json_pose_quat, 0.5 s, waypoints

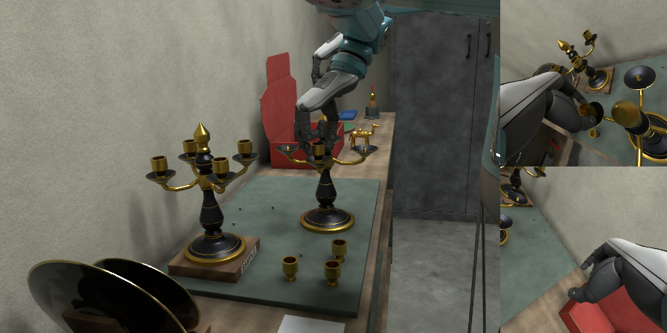R 471 -302 263, 0 0 -100, 95 32 0, 28, tips 15 17 124, 15 76 125, 6 44 74. L 435 62 201, 0 0 -100, -70 -72 0, 13, tips 15 -28 124, 15 -67 125, 6 -43 74. Camera 288 810 408, 34 -89 -30, -94 -33 -8
{"right": {"position": [0.471, -0.302, 0.263], "rotation": [0.001, -0.581, -0.814, 0.000], "gripper": 0.028, "thumb": [0.015, 0.017, 0.124], "index": [0.015, 0.076, 0.125], "middle": [0.006, 0.044, 0.074]}, "left": {"position": [0.435, 0.062, 0.201], "rotation": [0.002, 0.926, -0.377, 0.000], "gripper": 0.013, "thumb": [0.015, -0.028, 0.124], "index": [0.015, -0.067, 0.125], "middle": [0.006, -0.043, 0.074]}}

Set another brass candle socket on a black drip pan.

{"right": {"index": [0.015, 0.077, 0.125], "middle": [0.006, 0.044, 0.073]}, "left": {"position": [0.435, 0.063, 0.201], "rotation": [0.000, 0.608, -0.794, -0.001], "gripper": 0.012, "thumb": [0.015, -0.027, 0.124], "index": [0.015, -0.063, 0.125], "middle": [0.007, -0.043, 0.073]}}
